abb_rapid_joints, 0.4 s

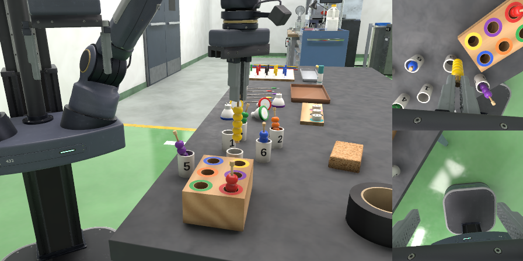R joints -48 41 -9 67 -9 85 43, 438 79 237, 0 0 -100, 0 -100 0, 110. L joints 12 33 6 62 -23 83 3, 550 360 182, 0 0 -100, 14 -99 0, 7. Torso joints 439. Camera 1066 16 324, -85 42 -33, 44 90 -1
T_ROB_R: MoveAbsJ [-48.4,41.1,-9.2,67.2,-9.1,85.5,42.5], vmax, fine, tool0;
T_ROB_R: g_MoveTo 110.0;
T_ROB_L: MoveAbsJ [11.7,33.0,5.7,61.9,-23.3,83.4,3.5], vmax, fine, tool0;
T_ROB_L: g_MoveTo 6.6;
Set_torso [438.7];

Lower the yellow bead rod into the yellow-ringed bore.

T_ROB_R: MoveAbsJ [-48.5,41.0,-9.2,67.3,-9.1,85.4,42.6], vmax, fine, tool0;
T_ROB_L: MoveAbsJ [8.3,41.8,5.6,50.3,-23.8,86.9,5.0], vmax, fine, tool0;
T_ROB_L: g_MoveTo 0.0;
